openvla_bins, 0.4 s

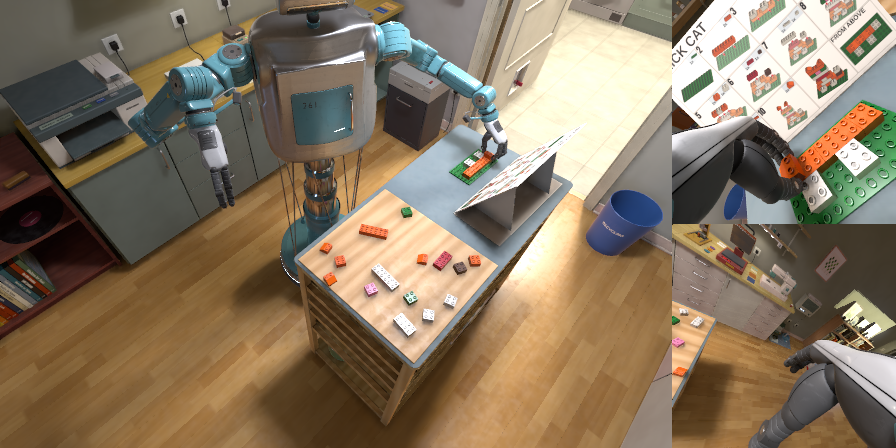R -253 -93 899, 1 60 80, 26 77 -58, 96, tips 15 -12 123, 21 106 124, 4 106 125. L 601 -275 1527, 1 61 80, -68 -58 45, 28, tips 15 -24 124, 24 -67 126, 6 -67 125. Base. Camera 1099, -1 -61 -80

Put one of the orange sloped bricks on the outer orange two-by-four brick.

128 128 128 128 128 128 255 128 128 128 128 128 128 128 128 128 128 124 123 128 128 128 89 128 134 129 128 123 129 128 124 129 128 128 128
